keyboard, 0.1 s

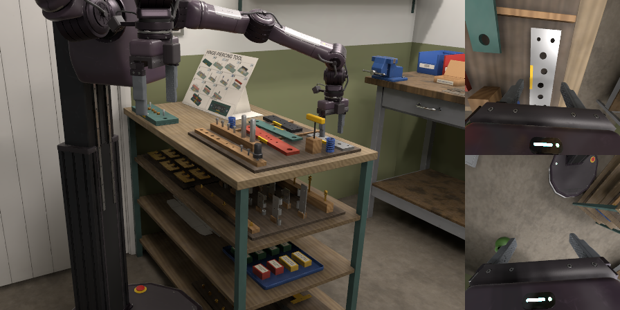R -143 204 901, 0 100 0, 34 0 94, 110. L 371 485 1679, 2 100 1, 86 -2 50, 76. Base. Camera 1361, 0 33 95, 100 -1 0

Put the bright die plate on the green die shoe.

L> f8 w1
